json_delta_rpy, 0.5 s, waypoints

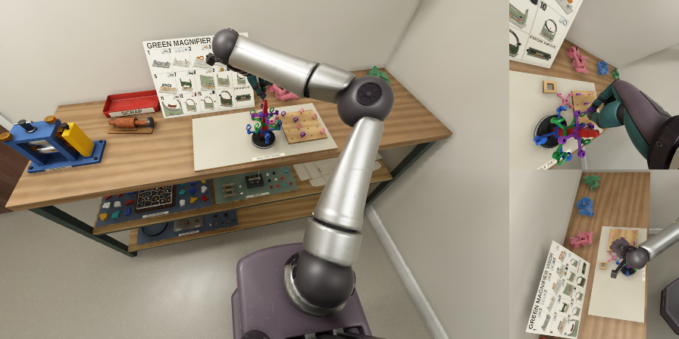R 638 31 199, -13 -27 -96, 81 -58 5, 0, tips 15 40 124, 17 51 125, 6 45 63, -10 43 56, -22 42 51. Base. Camera 14 145 642, 57 -8 -82, -13 -99 0

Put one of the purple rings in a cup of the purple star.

{"arm": {"position": {"x": -0.4, "y": 1.5, "z": -1.2}, "rotation": {"roll": 0.2, "pitch": 0.0, "yaw": -0.7}, "grip": 0.01, "thumb": {"thumb_x": 1.0, "thumb_y": 8.7, "thumb_z": -2.9}, "index": {"index_x": 1.1, "index_y": -8.2, "index_z": -3.1}, "middle": {"middle_x": 0.0, "middle_y": -0.5, "middle_z": 0.3}, "ring": {"ring_x": -0.1, "ring_y": -0.1, "ring_z": 0.2}, "little": {"little_x": 0.7, "little_y": -0.6, "little_z": 0.5}}, "base": {"forward": -0.1, "left": 0.0, "turn_left": 0.0}}
